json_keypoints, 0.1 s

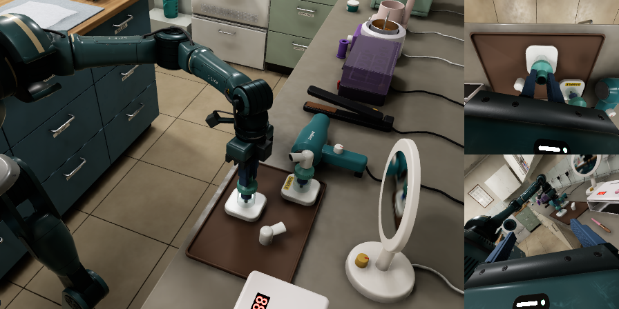R 407 -120 260, 8 99 -7, 92 -10 -38, 110. L 514 400 107, 1 0 -100, -3 100 0, 22. Camera 881 -179 767, -44 61 -66, 80 60 3
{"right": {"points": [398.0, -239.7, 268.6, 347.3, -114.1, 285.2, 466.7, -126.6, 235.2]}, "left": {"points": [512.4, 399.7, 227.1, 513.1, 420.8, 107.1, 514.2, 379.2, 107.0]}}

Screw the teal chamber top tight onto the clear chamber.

{"right": {"points": [398.1, -239.8, 268.6, 347.5, -114.2, 285.2, 466.8, -126.7, 235.2]}, "left": {"points": [512.9, 399.1, 225.1, 516.8, 417.6, 105.1, 511.7, 380.7, 105.1]}}
